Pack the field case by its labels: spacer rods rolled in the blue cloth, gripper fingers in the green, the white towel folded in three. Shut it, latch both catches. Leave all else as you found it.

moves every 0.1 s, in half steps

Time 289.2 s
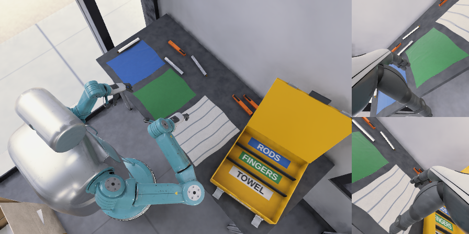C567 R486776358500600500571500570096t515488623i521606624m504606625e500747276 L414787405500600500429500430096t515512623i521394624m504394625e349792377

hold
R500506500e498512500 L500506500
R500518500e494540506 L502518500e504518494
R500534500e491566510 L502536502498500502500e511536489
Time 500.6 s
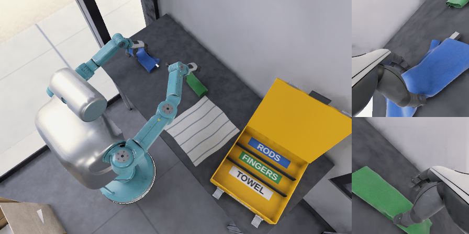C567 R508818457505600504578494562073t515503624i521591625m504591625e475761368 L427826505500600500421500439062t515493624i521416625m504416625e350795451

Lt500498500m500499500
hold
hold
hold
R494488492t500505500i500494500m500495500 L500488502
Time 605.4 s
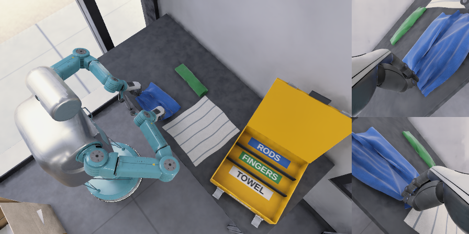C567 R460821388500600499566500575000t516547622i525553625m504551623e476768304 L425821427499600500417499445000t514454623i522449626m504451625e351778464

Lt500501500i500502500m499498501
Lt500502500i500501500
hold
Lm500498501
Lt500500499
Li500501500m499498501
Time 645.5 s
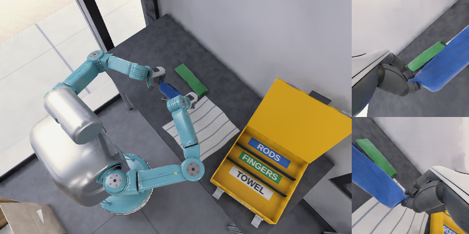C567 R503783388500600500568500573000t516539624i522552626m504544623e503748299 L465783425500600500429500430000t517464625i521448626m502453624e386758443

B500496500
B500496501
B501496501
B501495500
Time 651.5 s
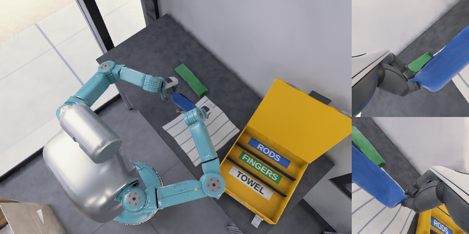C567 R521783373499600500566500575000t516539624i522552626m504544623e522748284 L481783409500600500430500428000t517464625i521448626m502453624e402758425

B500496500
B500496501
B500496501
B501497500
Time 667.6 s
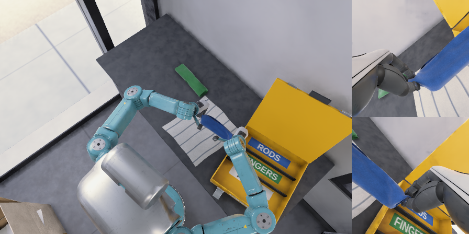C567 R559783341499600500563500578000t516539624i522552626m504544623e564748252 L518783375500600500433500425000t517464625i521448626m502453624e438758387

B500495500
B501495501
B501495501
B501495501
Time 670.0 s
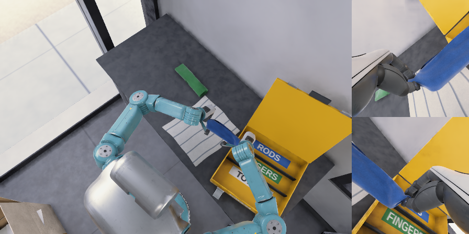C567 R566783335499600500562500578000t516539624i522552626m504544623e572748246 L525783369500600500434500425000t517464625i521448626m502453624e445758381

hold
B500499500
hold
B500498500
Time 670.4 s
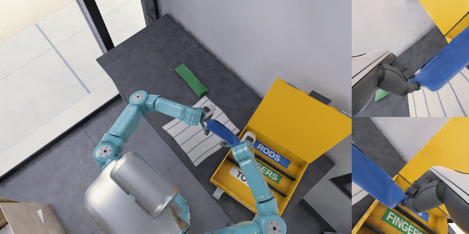C567 R566783335499600500562500578000t516539624i522552626m504544623e572748246 L525783369500600500434500425000t517464625i521448626m502453624e445758381

hold
B500498501
B501497501
B501497500
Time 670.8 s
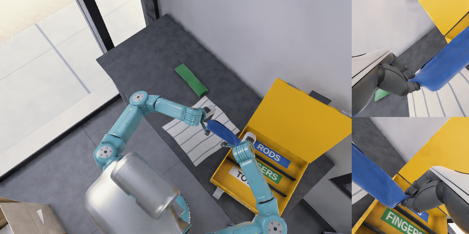C567 R567783334500600500562500578000t516539624i522552626m504544623e573748245 L525783369500600500434500425000t517464625i521448626m502453624e446758380

B500497500
B500497500
B500496500
B500496501
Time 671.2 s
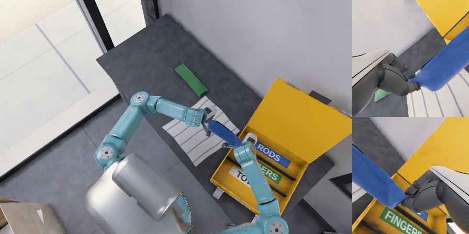C567 R568783333500600500562500578000t516539624i522552626m504544623e574748244 L526783368500600500434500425000t517464625i521448626m502453624e447758379

B501496501
B501496500
B500495500
B500495501
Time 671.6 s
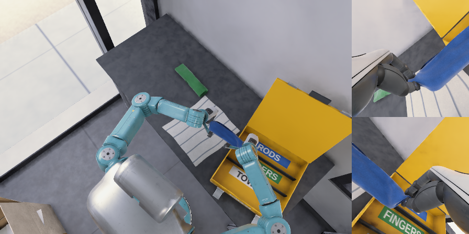C567 R570783332499600500562500578000t516539624i522552626m504544623e576748243 L528783367500600500434500425000t517464625i521448626m502453624e448758378

B501495501
B501495501
B500495500
B500495500
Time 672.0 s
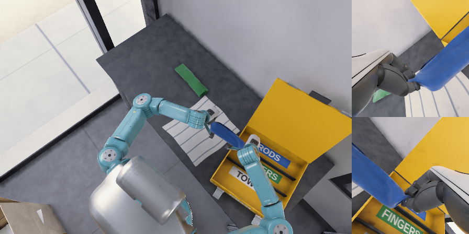C567 R571783331499600500562500578000t516539624i522552626m504544623e578748242 L530783365500600500434500425000t517464625i521448626m502453624e450758376

B500494501
B501494501
B501495500
B500495500
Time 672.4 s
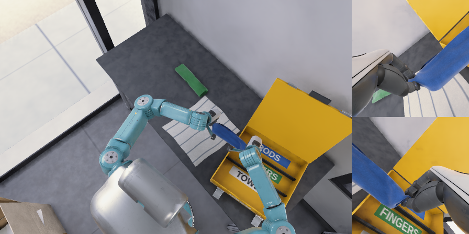C567 R573783330499600500562500579000t516539624i522552626m504544623e580748241 L531783364500600500434500424000t517464625i521448626m502453624e452758375

B500495501
B501495501
B501496501
B500496500
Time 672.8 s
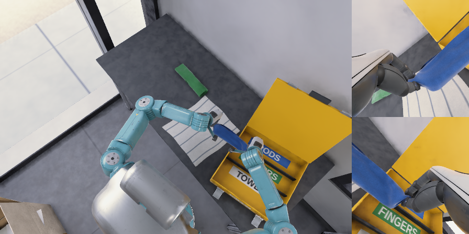C567 R574783329499600500562500579000t516539624i522552626m504544623e581748240 L533783363500600500435500424000t517464625i521448626m502453624e453758373

B500496500
B500496500
B500496501
B501496501
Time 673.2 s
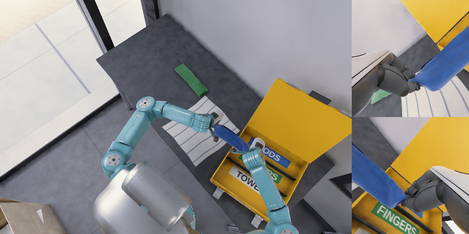C567 R576783327499600500562500579000t516539624i522552626m504544623e582748239 L534783361500600500435500424000t517464625i521448626m502453624e454758372

B501497500
B500498500
B500498500
B500498500
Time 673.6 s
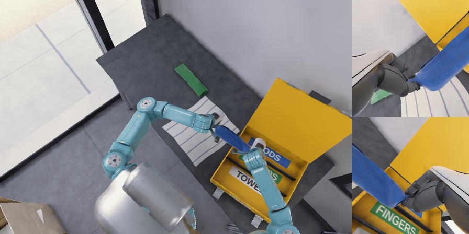C567 R576783327499600500562500579000t516539624i522552626m504544623e583748238 L535783361500600500435500424000t517464625i521448626m502453624e455758371

hold
B500499501
hold
hold
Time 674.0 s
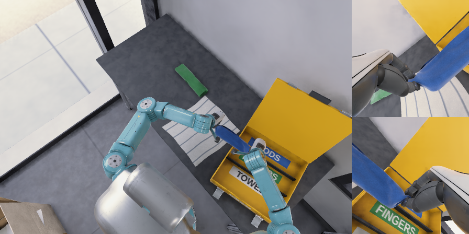C567 R577783327499600500561500579000t516539624i522552626m504544623e584748238 L535783361500600500435500424000t517464625i521448626m502453624e455758371

B500499499
hold
hold
B500499501
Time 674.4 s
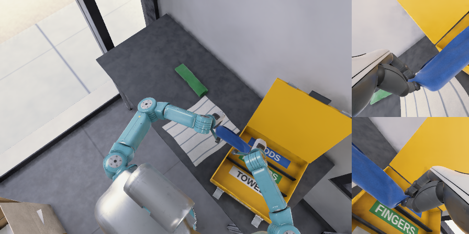C567 R577783326499600500562500579000t516539624i522552626m504544623e584748238 L535783360500600500435500424000t517464625i521448626m502453624e456758371

B500498501
B501498500
B501497500
B500497500
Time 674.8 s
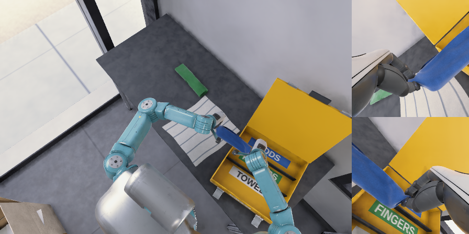C567 R578783326499600500561500579000t516539624i522552626m504544623e585748237 L536783360500600500435500424000t517464625i521448626m502453624e456758370

B500497500
B500497501
B500496501
B500496500
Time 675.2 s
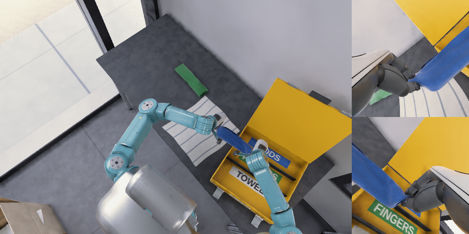C567 R579783325499600500561500579000t516539624i522552626m504544623e586748236 L537783359500600500435500424000t517464625i521448626m502453624e457758369

B501496500
B501496501
B500495501
B500495500
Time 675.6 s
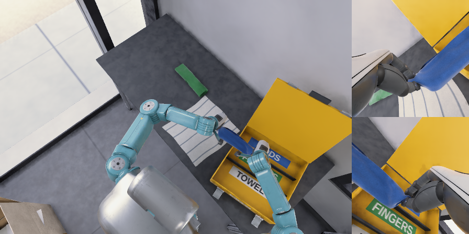C567 R580783324499600500561500579000t516539624i522552626m504544623e587748235 L538783358500600500435500424000t517464625i521448626m502453624e458758368

B501495500
B501495501
B500495501
B500495501
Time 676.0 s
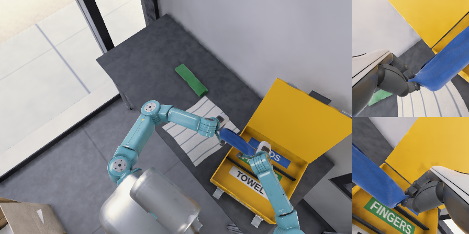C567 R582783323499600500561500579000t516539624i522552626m504544623e589748234 L540783357500600500435500424000t517464625i521448626m502453624e460758367

B501495500
B501494500
B500494501
B500495501
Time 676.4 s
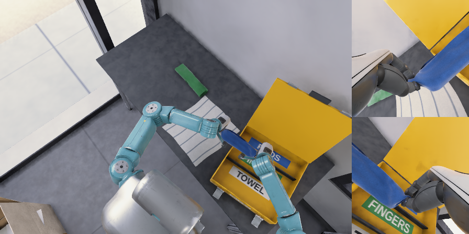C567 R584783322499600500561500579000t516539624i522552626m504544623e591748233 L542783355500600500435500424000t517464625i521448626m502453624e462758365

B500496500
B501495500
B501495501
B500495501
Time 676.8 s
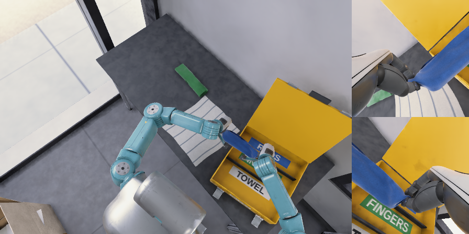C567 R585783320499600500561500579000t516539624i522552626m504544623e593748232 L543783354500600500436500424000t517464625i521448626m502453624e463758364

B500496500
B500496500
B501496501
B501497501
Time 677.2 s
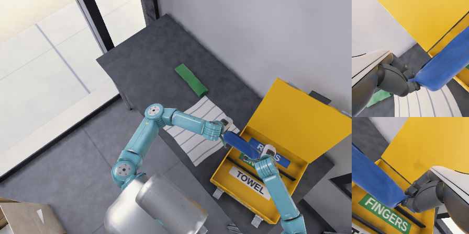C567 R586783319499600500561500580000t516539624i522552626m504544623e594748231 L544783353500600500436500423000t517464625i521448626m502453624e464758362

B500497500
B500497500
B500498500
B500498500
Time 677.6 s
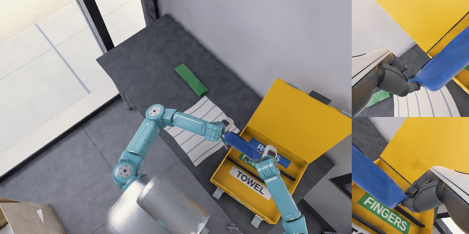C567 R587783318499600500561500580000t516539624i522552626m504544623e595748230 L545783352500600500436500423000t517464625i521448626m502453624e465758362

hold
B500499501
hold
B500499500
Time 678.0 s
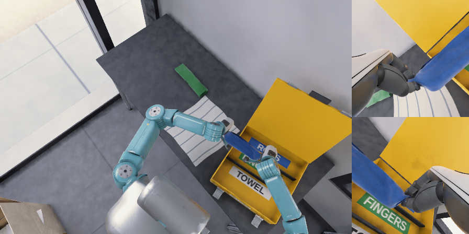C567 R588783318499600500560500580000t516539624i522552626m504544623e596748230 L545783352500600500436500423000t517464625i521448626m502453624e465758361

hold
hold
hold
B501499500
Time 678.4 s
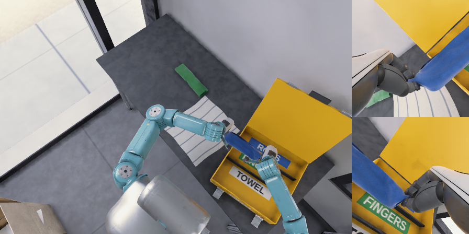C567 R588783318499600500561500580000t516539624i522552626m504544623e596748230 L546783352500600500436500423000t517464625i521448626m502453624e466758361

B501498500
B500497500
hold
B500498501
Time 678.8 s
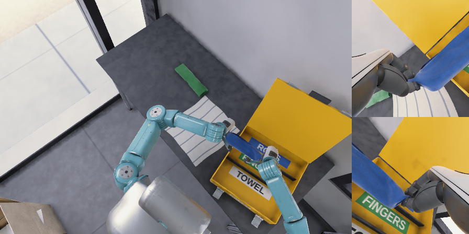C567 R589783318499600500561500580000t516539624i522552626m504544623e597748229 L546783351500600500436500423000t517464625i521448626m502453624e466758361

B500497501
B500496500
B501496500
B501496500
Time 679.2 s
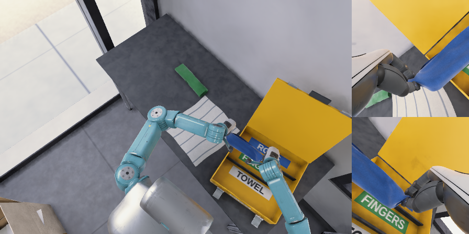C567 R590783317499600500560500580000t516539624i522552626m504544623e598748228 L547783350500600500436500423000t517464625i521448626m502453624e467758360

B500496501
B500496501
B501495501
B501495500
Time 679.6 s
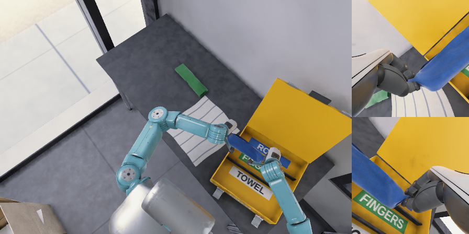C567 R591783316500600500560500580000t516539624i522552626m504544623e599748227 L549783349500600500436500423000t517464625i521448626m502453624e469758359

B500495500
B500495500
B500495501
B501495501
